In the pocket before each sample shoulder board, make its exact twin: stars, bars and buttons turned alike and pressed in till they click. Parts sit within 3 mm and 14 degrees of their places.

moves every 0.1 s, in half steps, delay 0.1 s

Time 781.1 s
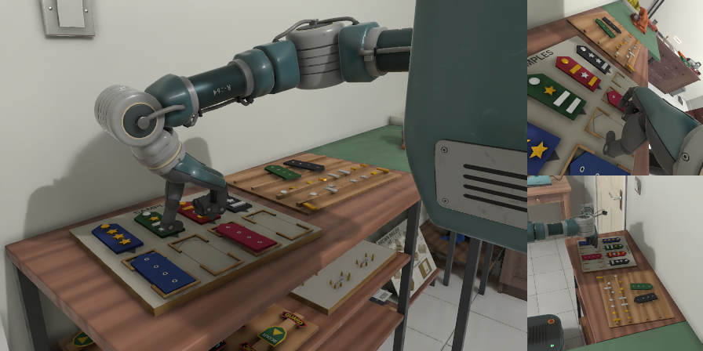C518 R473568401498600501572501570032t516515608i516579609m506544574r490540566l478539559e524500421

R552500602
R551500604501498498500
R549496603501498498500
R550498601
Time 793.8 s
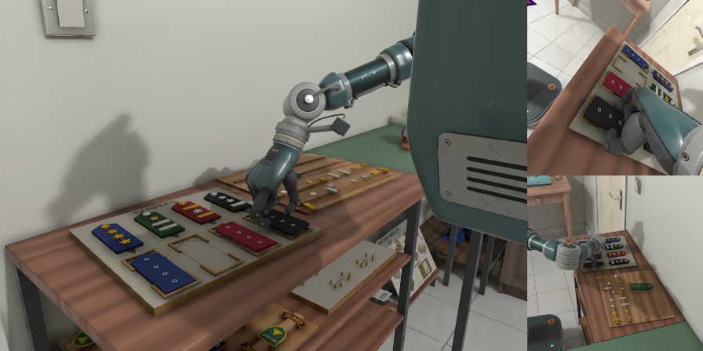C518 R506576419510599507426512434026t515519607i516575608m506545563r490543556l478542550e592496449

R501502494494500506500
R502502497491500511500
R501504498491502511500
R501504498492500509500
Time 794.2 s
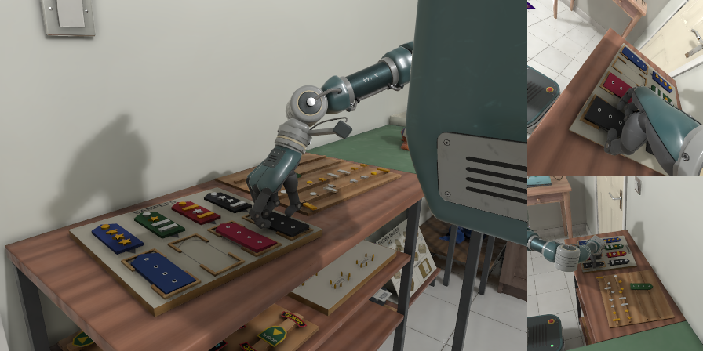C518 R506576419506600503425507434026t515519607i516575608m506545563r490543556l478542550e594498449

R501502498494500506500
R501502498
Rt502510497
hold
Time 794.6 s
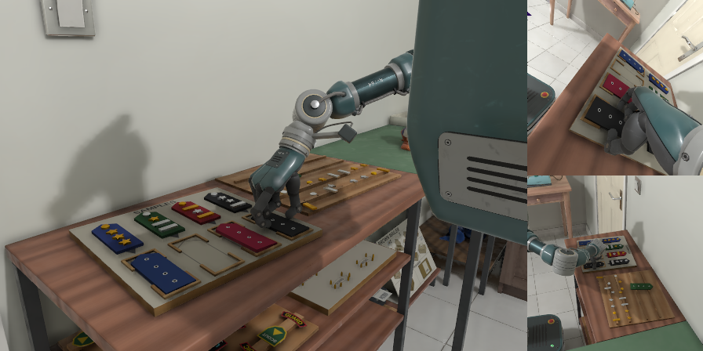C518 R506577419502600499425501434026t515519607i516575608m506545563r490543556l478542550e597500449

hold
hold
hold
R501500498
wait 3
Rt501505498i501494498
Rt499500500i500499500
Rt499499500i500501500
Rt499498501i500502500
